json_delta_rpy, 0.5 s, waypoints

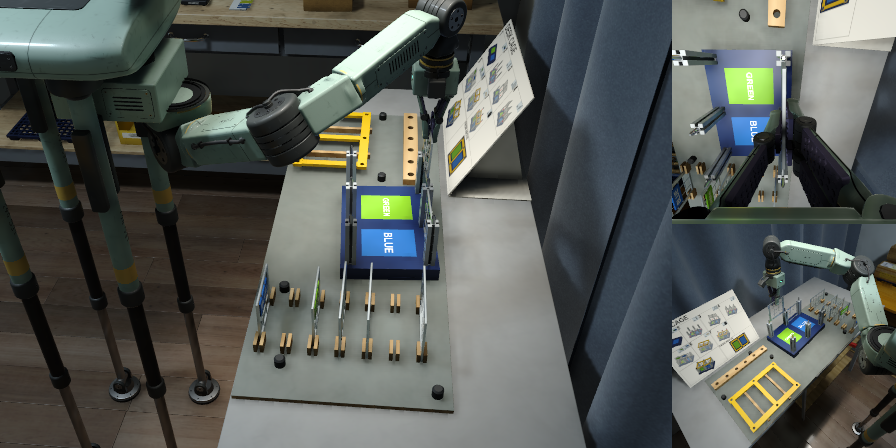R 725 32 1056, 1 5 -100, 100 6 1, 2. Base. Camera 636 -1171 1767, -6 78 -62, 100 8 0

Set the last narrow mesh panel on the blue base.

{"arm": {"position": {"x": 0.0, "y": -2.4, "z": -10.5}, "rotation": {"roll": 0.1, "pitch": -0.2, "yaw": 0.1}, "grip": 0.00}}
